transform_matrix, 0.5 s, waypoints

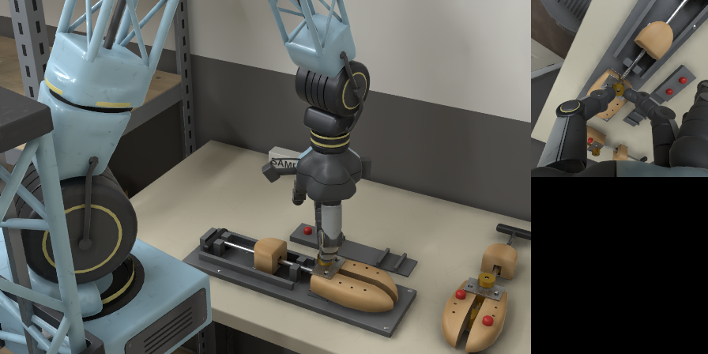R 458 -105 94, -1 0 -100, 73 69 -1, 12, tips 0 -19 176, 30 124 157, 0 17 178, -30 125 156. Camera -390 -672 795, 67 55 -49, 63 -78 -1
matrix: -0.688 0.725 -0.014 0.458 0.725 0.688 -0.003 -0.105 0.007 -0.012 -1.000 0.094; gripper: 0.012; thumb: 0.000 -0.019 0.176; index: 0.030 0.124 0.157; middle: 0.000 0.017 0.178; ring: -0.030 0.125 0.156

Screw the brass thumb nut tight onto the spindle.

matrix: -0.980 -0.200 -0.015 0.456 -0.200 0.980 0.001 -0.104 0.014 0.004 -1.000 0.092
